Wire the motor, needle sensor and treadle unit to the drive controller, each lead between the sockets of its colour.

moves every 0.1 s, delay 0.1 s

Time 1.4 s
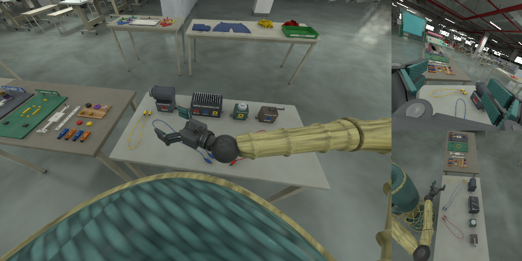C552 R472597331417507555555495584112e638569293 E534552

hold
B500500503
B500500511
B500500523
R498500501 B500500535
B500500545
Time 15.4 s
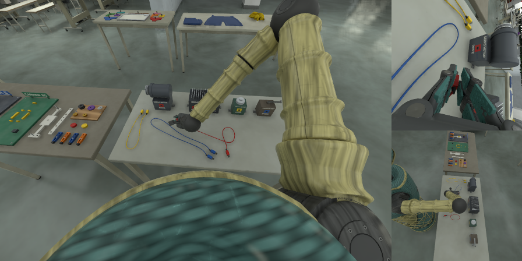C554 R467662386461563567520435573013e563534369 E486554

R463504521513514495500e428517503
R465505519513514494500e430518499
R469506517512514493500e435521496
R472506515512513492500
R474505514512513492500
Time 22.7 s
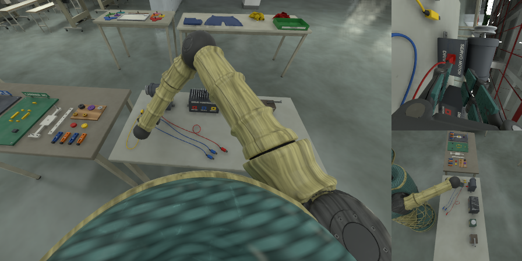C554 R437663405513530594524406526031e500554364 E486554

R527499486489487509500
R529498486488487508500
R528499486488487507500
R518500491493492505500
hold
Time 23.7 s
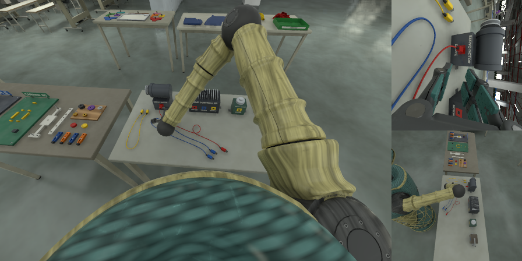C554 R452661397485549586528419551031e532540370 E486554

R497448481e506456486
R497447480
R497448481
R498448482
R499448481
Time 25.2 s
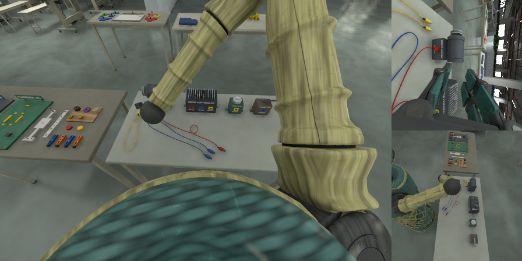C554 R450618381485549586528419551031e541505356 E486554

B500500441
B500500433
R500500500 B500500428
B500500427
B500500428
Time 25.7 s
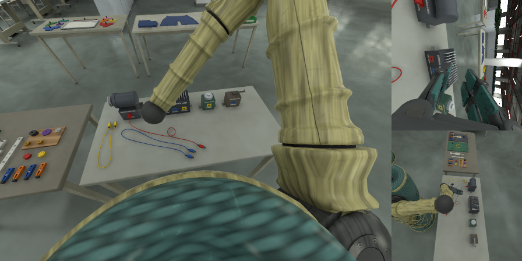C554 R451618381485549586528419551031e537505357 E486554

B500500433
B500500442
B500500453
B500500465
R498500500 B500500479
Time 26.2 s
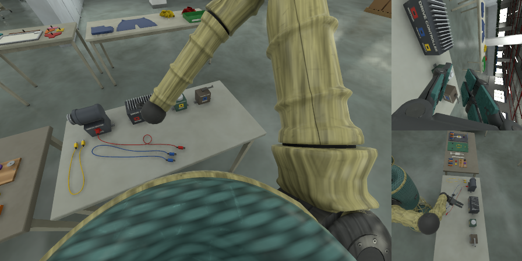C554 R451618381485549586528419551031e539505356 E486554

B498500495
R497500499 B491500511
B479500526
R498498496 B467499541
B457498554
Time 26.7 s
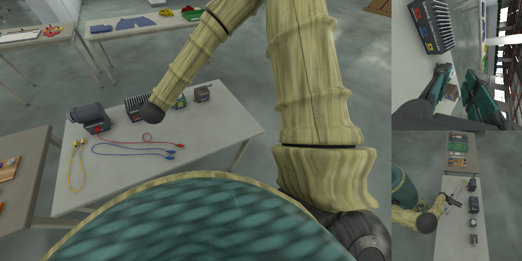C554 R450618380485549586528419551031e541505355 E486554

R498498497 B448497563
B442496568
B439496572
R501499498500499500500 B438496571
B441496568
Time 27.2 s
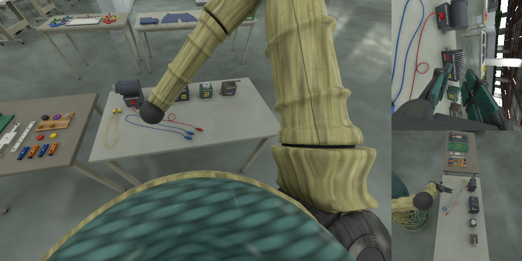C554 R450618380485549586528419551031e543506358 E486554

B446497563
B454497553
B463498542
B475499528
R502501502 B488499513
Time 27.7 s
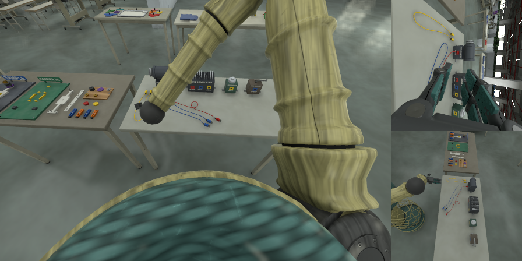C554 R450617380484549586528419551031e542505357 E486554

hold
R501502504
R500500501
R500498498500501500500
hold
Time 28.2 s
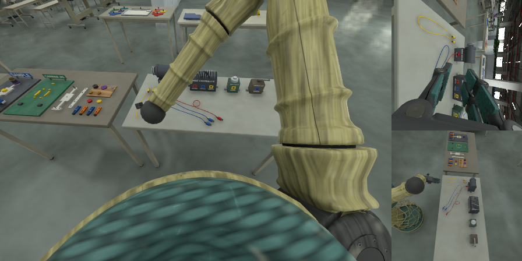C554 R450617381485549586528419551031e541505356 E486554

hold
R505501503500506502500
R510500503500512504503
R513501504500515505500
R514502506500517506500
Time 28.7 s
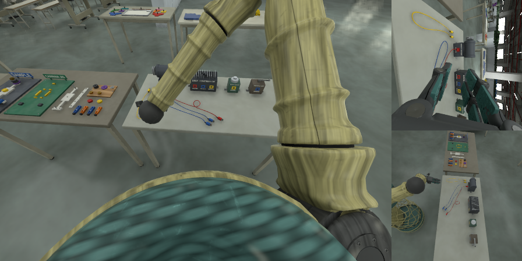C554 R453618382493549587537420547034e540507357 E486554

R516503507501518506500
R517504507501519506500
R518505506502518506500
R518506507502518506500
R519507507502518506500
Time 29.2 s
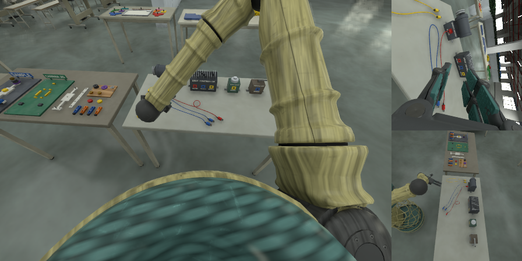C554 R462620385516548586560426530034e540513360 E486554

R520508508503519506500
R520508507503519506500
R520509507503518506500e496506502
R521509508504518505500e490497498
R521509508504518505500e488495497
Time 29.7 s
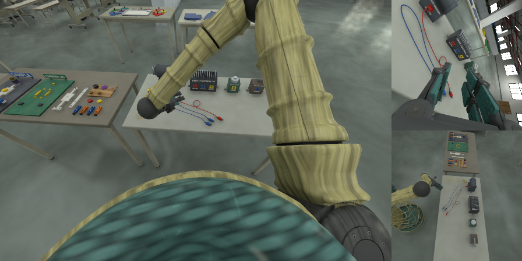C554 R475625390542547578575433500034e539519363 E486554

R521510507504518505500e489496497
R522511508504518505500e487495496
R522512508504518505500e493501499
R521511508504518504503e495504501
R522513507505518504500e493504501
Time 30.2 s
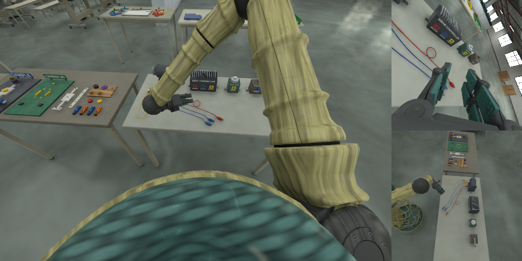C554 R485631394560546565576441472034e535518362 E486554

R522513508506518504500e488498498
R521513507505518504500e494504501
R521512507505518503500e502511505
R522514508506518503500
R523515508506518503500e499511505
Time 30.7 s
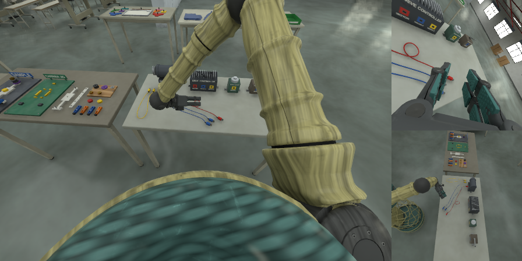C554 R499639399577545544563452439037e533522364 E486554

R522515507506518502500e492505501
R519513507506518502500e496509503
R519514507507518502500
R521515508507518502500
R521516507506517501500
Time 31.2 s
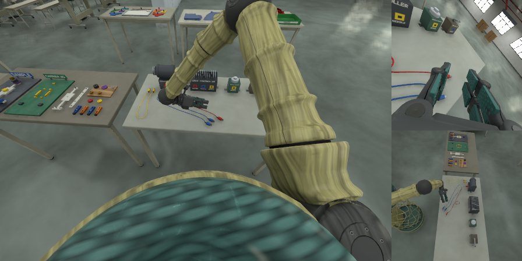C554 R509646403586545523542461418037e532527366 E486554

R520514506506517500500e500513505
R518514506507518500500e492509502
R517514506507518500500e496511503
R517515506507518500500e499516505
R518514506507518499500e493511502
